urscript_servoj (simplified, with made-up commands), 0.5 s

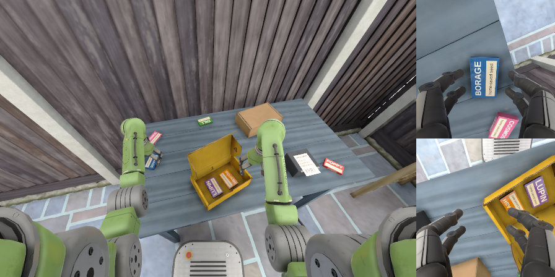R joints 0 -36 86 62 60 -148 -30, 432 -200 919, 0 0 -100, 0 100 0, 80, tips 18 -48 146, 18 48 146, -18 48 147, -18 -48 147. L joints 14 7 44 48 42 -122 -73, 546 310 811, -1 0 -100, 19 98 0, 77, tips 18 47 147, 18 -46 147, -18 -46 147, -18 46 147. Torso joints 718. Base. Head 0 52. Camera 109 1 1557, 61 0 -79, 0 -100 0
right: servoj([0.0077, -0.6214, 1.5023, 1.0846, 1.0499, -2.5824, -0.5264])
right: rq_move(93)
right: set_thumb([0.018, -0.048, 0.146])
right: set_index([0.018, 0.048, 0.146])
right: set_middle([-0.018, 0.048, 0.147])
right: set_ring([-0.018, -0.048, 0.147])
left: servoj([0.2370, 0.1179, 0.7606, 0.8323, 0.7315, -2.1257, -1.2684])
left: rq_move(99)
left: set_thumb([0.018, 0.047, 0.147])
left: set_index([0.018, -0.046, 0.147])
left: set_middle([-0.018, -0.046, 0.147])
left: set_ring([-0.018, 0.046, 0.147])
set_torso([0.718])
set_base([0.000, 0.000, 0.0000])
set_head([-0.0009, 0.9082])

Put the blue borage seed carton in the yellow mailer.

right: servoj([0.0072, -0.6198, 1.5021, 1.0826, 1.0498, -2.5826, -0.5259])
left: servoj([0.2367, 0.1284, 0.7122, 0.8306, 0.6916, -2.0545, -1.3089])
left: rq_move(148)
left: set_thumb([0.018, 0.034, 0.147])
left: set_index([0.018, -0.030, 0.147])
left: set_middle([-0.018, -0.030, 0.147])
left: set_ring([-0.018, 0.030, 0.147])
set_base([0.000, 0.000, 0.0002])
